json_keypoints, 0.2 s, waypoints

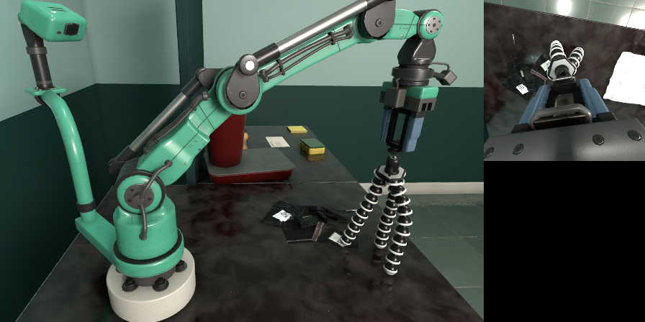R 342 -253 253, 1 -1 -100, -44 -90 0, 37. Camera -205 -377 416, 69 61 -39, 66 -75 2
{"arm": {"points": [340.3, -252.3, 373.4, 354.1, -227.8, 253.3, 329.0, -279.2, 253.5]}}

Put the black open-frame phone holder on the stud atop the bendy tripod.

{"arm": {"points": [340.8, -252.6, 372.9, 352.2, -232.5, 252.8, 331.4, -274.9, 253.0]}}
